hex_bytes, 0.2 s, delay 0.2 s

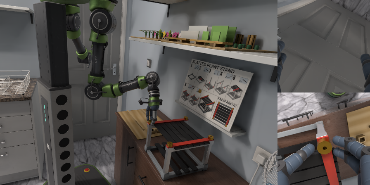R 108 462 895, -3 100 9, -21 -9 97, 31, tips 0 -24 145, 12 23 146, -12 24 146. L -469 360 1947, 1 88 48, -74 33 -59, 126, tips 0 75 145, 12 -74 147, -12 -74 147. Base. Camera 1471, 3 32 95, 100 -8 0

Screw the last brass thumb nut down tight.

7FA807800815836577C0D8008008008008008008008008007FC803802800800800000800800800800800800800800800800800800
